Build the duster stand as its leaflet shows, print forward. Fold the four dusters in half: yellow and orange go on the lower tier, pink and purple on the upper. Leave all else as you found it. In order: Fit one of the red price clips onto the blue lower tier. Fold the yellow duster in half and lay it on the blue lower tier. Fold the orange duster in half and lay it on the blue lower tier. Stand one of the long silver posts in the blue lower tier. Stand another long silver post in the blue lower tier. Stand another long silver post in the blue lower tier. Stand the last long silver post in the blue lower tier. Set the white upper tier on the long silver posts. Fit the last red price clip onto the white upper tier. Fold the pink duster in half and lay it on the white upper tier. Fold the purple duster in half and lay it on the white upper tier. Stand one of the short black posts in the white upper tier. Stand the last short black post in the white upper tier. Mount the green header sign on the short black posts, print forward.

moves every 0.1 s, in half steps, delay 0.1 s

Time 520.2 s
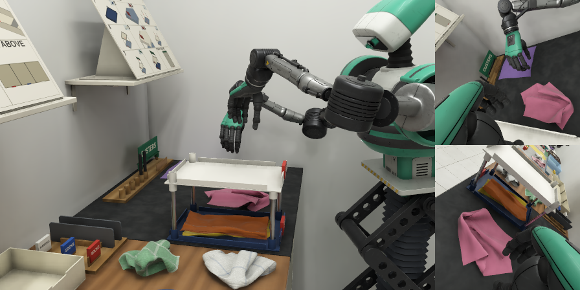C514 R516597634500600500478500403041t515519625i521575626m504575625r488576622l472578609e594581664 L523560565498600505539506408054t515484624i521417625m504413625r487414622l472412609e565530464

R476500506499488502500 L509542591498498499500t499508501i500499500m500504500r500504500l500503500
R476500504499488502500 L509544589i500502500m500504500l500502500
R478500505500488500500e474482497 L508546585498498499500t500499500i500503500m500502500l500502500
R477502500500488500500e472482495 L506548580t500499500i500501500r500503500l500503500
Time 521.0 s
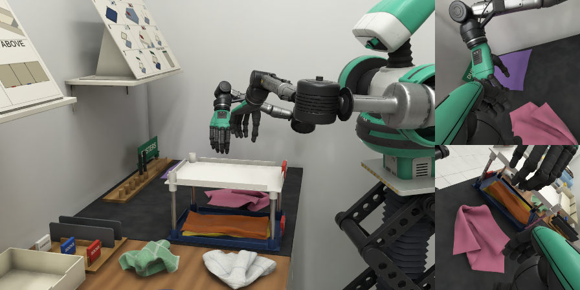C514 R506599635500600500495500400041t515519625i521575626m504575625r488576622l472578609e582575660 L525579601499600502542502409045t515481624i521422625m504420625r487422622l472420609e555534495

R473516485501490502500 L500560548500498500500t500497500m500501500
R472518482501490502500 L501568544t501486498i500507499m500502500r500501500
R472518482500488500500 L501574542t500497500i500502500e507556543
R470520480500488500500 L500580537t500503500i500499500e510564540
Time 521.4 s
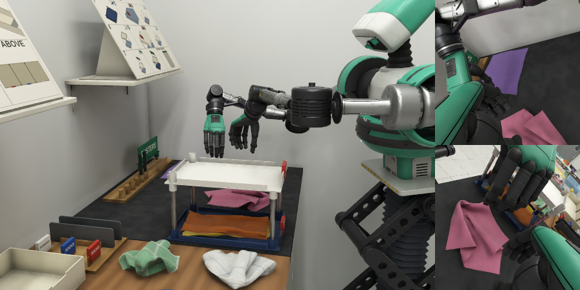C514 R500602632500600500503500400041t515519625i521575626m504575625r488576622l472578609e575574655 L525592611500600501543501410039t515478624i521426625m504423625r488424622l472422609e555540506

R471520478500488500500 L499584533e515572537
R474520481502490501500 L501582527e516564533
R478516482499492502500 L500574523e515550529
R481514485499494502500 L500564516e517544523
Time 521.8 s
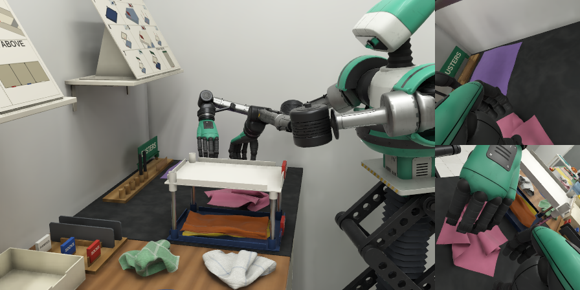C514 R494607627500600500511500401041t515519625i521575626m504575625r488576622l472578609e568571649 L525609619500600501543501410041t515481624i521425625m504425625r488424622l472422609e557553515

R485512488500494500500 L499554512e518544519
R488508491 L500538508e513532512
R493508494500496500500 L501528504
L499514502
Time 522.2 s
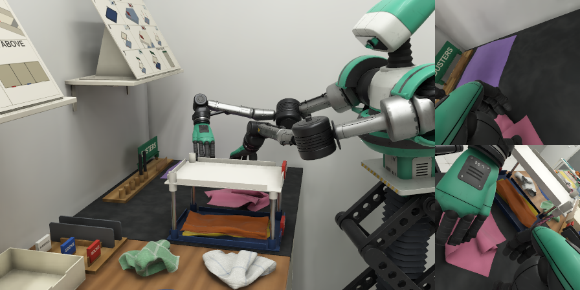C514 R491610625500600500515500401041t515519625i521575626m504575625r488576622l472578609e565569645 L525620622500600501543501410041t515481624i521425625m504425625r488424622l472422609e561561519

hold
L500500500
hold
hold
Le496482501
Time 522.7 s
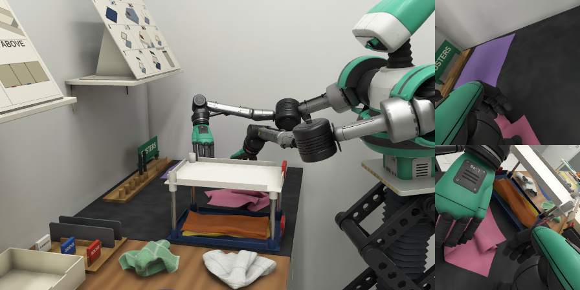C514 R491610624500600500516500401041t515519625i521575626m504575625r488576622l472578609e564569644 L525623622500600501543501410041t515481624i521425625m504425625r488424622l472422609e561563520

Le489462503
Le488452505
Le490456508
hold
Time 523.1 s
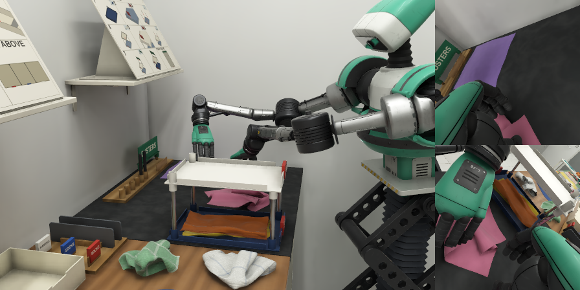C514 R491610624500600500516500401041t515519625i521575626m504575625r488576622l472578609e564569644 L525623622500600501543501410041t515481624i521425625m504425625r488424622l472422609e559557520

hold
hold
L499502498
L499506498
L499512498e504518499
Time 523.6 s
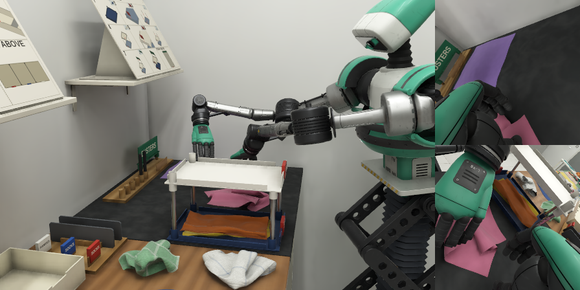C514 R491610624500600500516500401041t515519625i521575626m504575625r488576622l472578609e564569644 L525623622500600501543501410041t515481624i521425625m504425625r488424622l472422609e559553521

L501516498e507524498
L499520498e506526500
L501522498e506524500
L501524498e508526502
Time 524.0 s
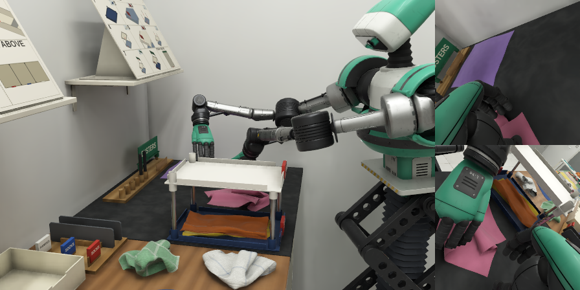C514 R491610624500600500516500401041t515519625i521575626m504575625r488576622l472578609e564569644 L524626621500600501543501410041t515481624i521425625m504425625r488424622l472422609e560557520

L500524500499500502500e510524503
L500522500e509522505
L502518501e508522502
L500512500e508518500
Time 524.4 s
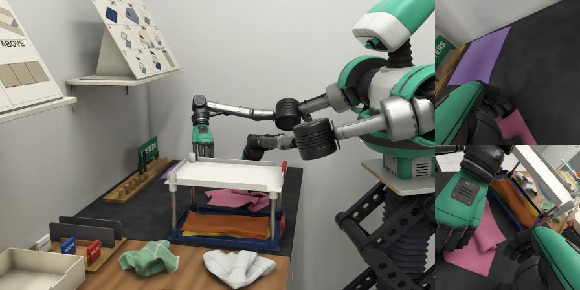C514 R491610624500600500516500401041t515519625i521575626m504575625r488576622l472578609e564569644 L525631621499600501543501410041t515481624i521425625m504425625r488424622l472422609e561562521

L501514498e508518500
R498500499 L499514498
Lt501500501
hold
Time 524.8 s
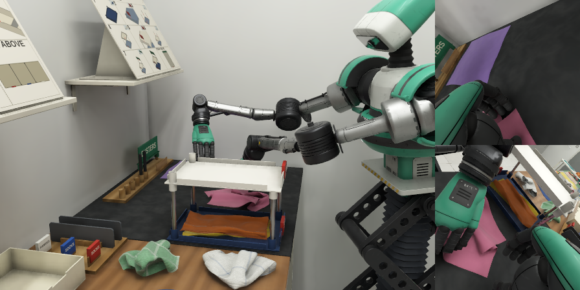C514 R491610624500600500516500401041t515519625i521575626m504575625r488576622l472578609e564569644 L525631621499600501543501410042t514481624i521425625m504425625r488424622l472422609e563565522

hold
Lt501496500i500505500m500505500r500505500l500504500
hold
Li500505500m500505500r500505500l500504500
Lt501496500i500505500m500505500r500505500l500505500
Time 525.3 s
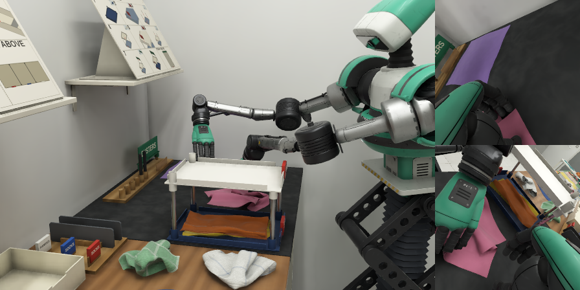C514 R491610624500600500516500401041t515519625i521575626m504575625r488576622l472578609e564569644 L525631621499600500543500410037t514481624i521429625m504428625r488428622l472425609e563565522

Lt501501500i500505500m500505500r500505500l500505500
Li500505500m500505500r500505500l500505500
Li500505500m500505500r500505500l501506500
Li500505500m500505500r500505500l501506500
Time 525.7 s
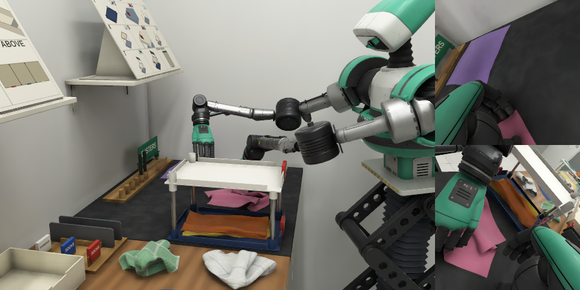C514 R491610624500600500516500401041t515519625i521575626m504575625r488576622l472578609e564569644 L525631621499600500543500410032t514481624i521435625m504434625r488434622l472431609e563565522

Li500505500m500505500r500505500l500506500
Li500506500m500505500r500505500l500506500
Li500507500m500505500r500505500l500506500
Li500508499m500505500r500506500l500506500
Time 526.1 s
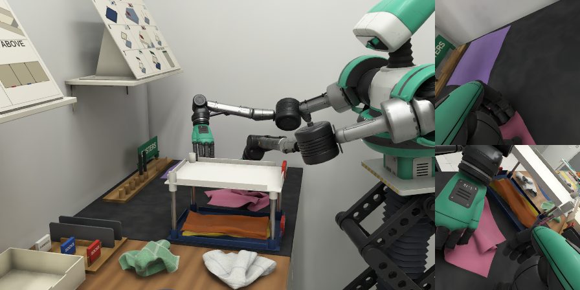C514 R491610624500600500516500401041t515519625i521575626m504575625r488576622l472578609e564569644 L524631622499600501543501410029t514483624i521437626m504440625r488440622l472438609e563565522

Li500510499m500505500r500506500l500506500
Li500511499m500505500r500506500l500506500
Li500512498m500505500r500506500l500506500
L502516494i500513497m500505500r500506500l500505500
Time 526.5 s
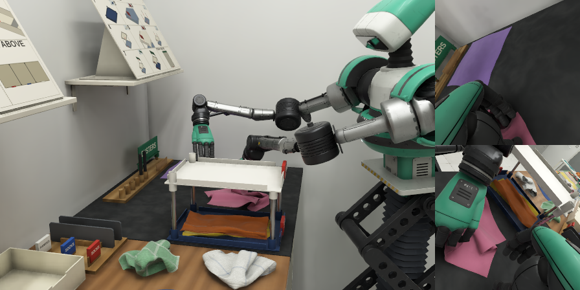C514 R491610624500600500516500401041t515519625i521575626m504575625r488576622l472578609e564569644 L524631622499600502543502410025t515483624i521441628m504446626r487447622l472446610e563565521

Li500508498m500506500
Lt501487499i499508497m500502499
Lt503471494i498514494m500505496
Lt505456485i497521489m501510494
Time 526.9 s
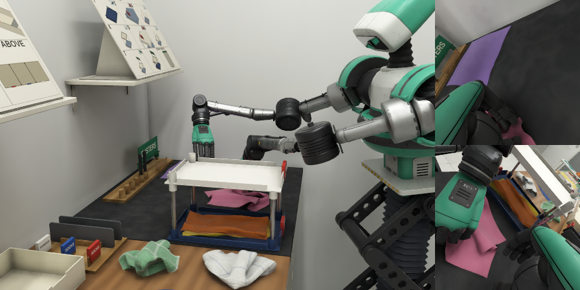C514 R491610624500600500516500401041t515519625i521575626m504575625r488576622l472578609e564569644 L525631622499600501543501410015t514482624i521452625m504451626r487453622l472451610e563565522

Lt505457481i497519489m501510494
Lt505461482m501509496
hold
Lt506463482
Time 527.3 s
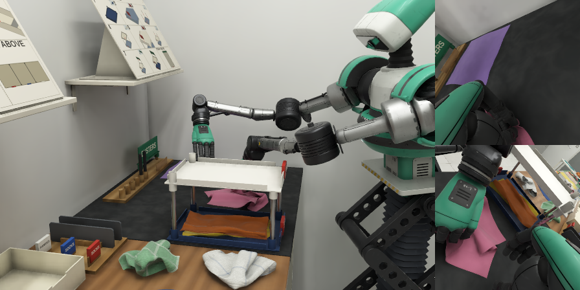C514 R491610624500600500516500401041t515519625i521575626m504575625r488576622l472578609e564569644 L525632621499600501543501410000t514468622i521456623m505457622r487453622l472451610e563565521

Lt506462482
L498508499t505467486i497517491m501506497
L498504499t505471488i498515492
L498498499t504474490i498514493m501505498e503510495
L500490500t504476491i498513494e503512495
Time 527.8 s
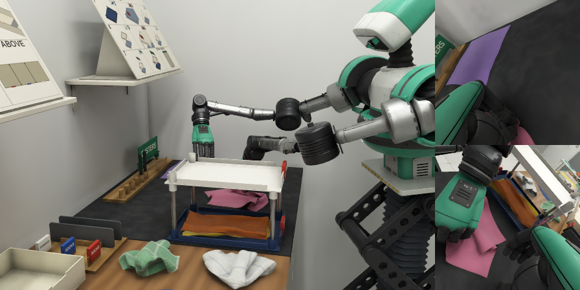C514 R491610624500600500516500401041t515519625i521575626m504575625r488576622l472578609e564569644 L525632621499600501543501410000t514467623i521455624m505456624r487453622l472451610e563565521

L500482500t504478492i498512494m499505498e500506494
L502476501t504479492
L507474504t503479493i498511495m500505497
L516472510t503480493i497509496m501503498
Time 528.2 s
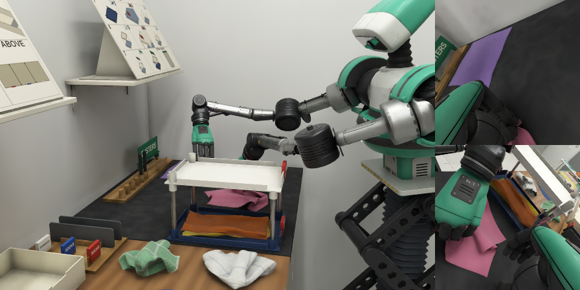C514 R491610624500600500516500401041t515519625i521575626m504575625r488576622l472578609e564569644 L524629621499600501543501410000t514467623i522456623m503456624r487453622l472451610e563566520

L526474517
L534478521t503481493
L536484522500502500500t503482494i496507497
L534492519500506500500
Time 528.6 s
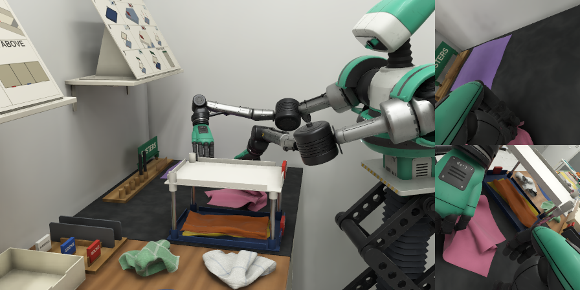C514 R491610624500600500516500401041t515519625i521575626m504575625r488576622l472578609e564569644 L529623624499600501543501410000t514466623i524457623m504455624r487453622l472451610e562564521

L531498515499510498500
L530504512499510498500
R500500500 L524504511500510500500
L520506510500508500500
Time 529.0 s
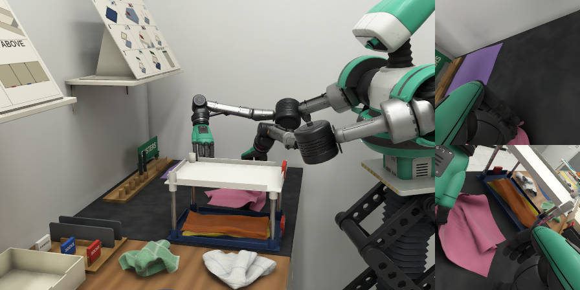C514 R491610624500600500516500401041t515519625i521575626m504575625r488576622l472578609e564569644 L536623628500600500538500408000t514465623i524456624m503455625r487453622l472451610e563565523

L515504506500506500500
L512506503498504499500
L508504502
L504502501500502500500
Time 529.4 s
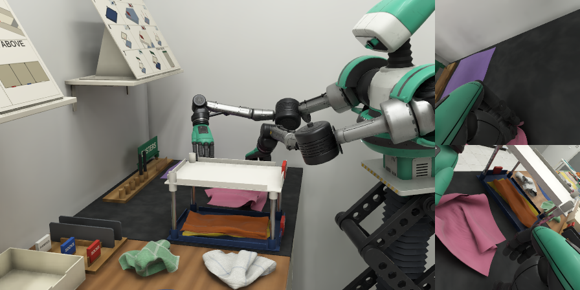C514 R491610624500600500516500401041t515519625i521575626m504575625r488576622l472578609e564569644 L539624629500600500534500406000t514465623i524456624m503455625r487453622l472451610e563565524

hold
hold
R501504498
R502508494
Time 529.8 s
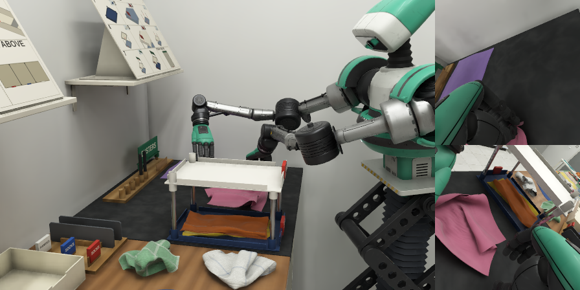C514 R491610624500600500516500401041t515519625i521575626m504575625r488576622l472578609e564569644 L539624629500600500533500406000t514465623i524456624m503455625r487453622l472451610e564566524

R504512493
R505516491
R505522489
R504526486
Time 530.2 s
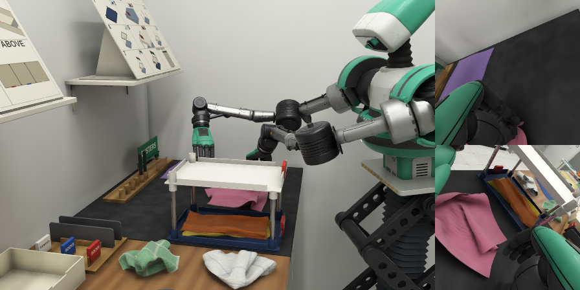C514 R491612623500600500516500401041t515519625i521575626m504575625r488576622l472578609e565570644 L539624629500600500533500406000t514465623i524456624m503455625r487453622l472451610e564566524

R504532485
R506536485
R506538487
R503536490
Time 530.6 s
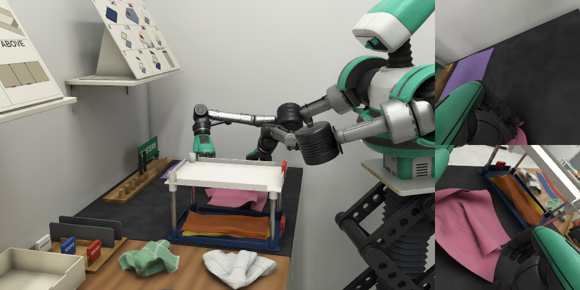C514 R492619620500600500516500401041t515519625i521575626m504575625r488576622l472578609e566574643 L539624629500600500533500406000t514465623i524456624m503455625r487453622l472451610e564566524

R502538492
R501540496
R501536498
R500530500
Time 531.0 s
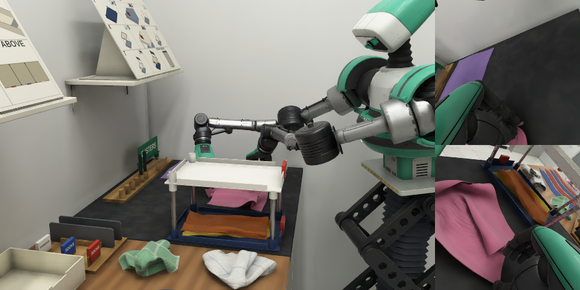C514 R493627619500600500516500401041t515519625i521575626m504575625r488576622l472578609e566576641 L539624629500600500533500406000t514465623i524456624m503455625r487453622l472451610e564566524

R500524500
R500520500
R500516500
R500512500
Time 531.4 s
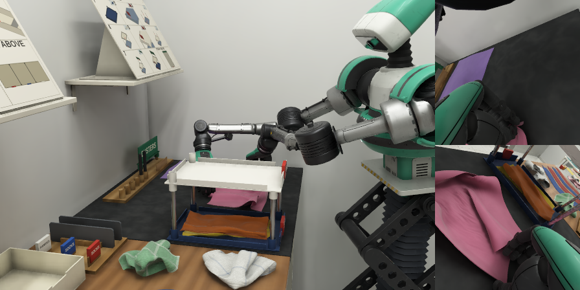C514 R493633619500600500516500401041t515519625i521575626m504575625r488576622l472578609e566577640 L539624629500600500533500406000t514465623i524456624m503455625r487453622l472451610e564566524

Ri500501500
hold
hold
Rt500505500i500495500m500496500r500495500l500495500
hold
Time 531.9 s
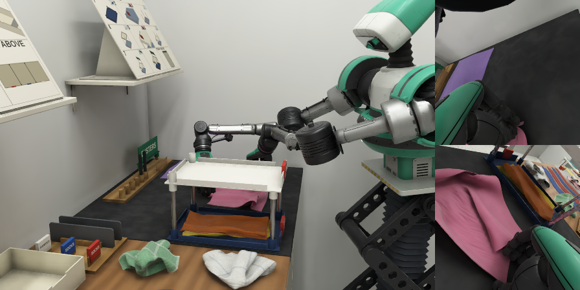C514 R493633618500600499516499401040t515519625i521574625m504574625r488576622l472578609e566576639 L540624629500600500533500406000t514465623i524456624m503455625r487453622l472451610e564566524

Rt500506500m500495500r500495500l500495500
Rt500506500i500494500m500495500r500495500l500495500
Rt500506500m500495500r500495500l500495500
Rt500507499i500499499m500495500r500495500l500495500
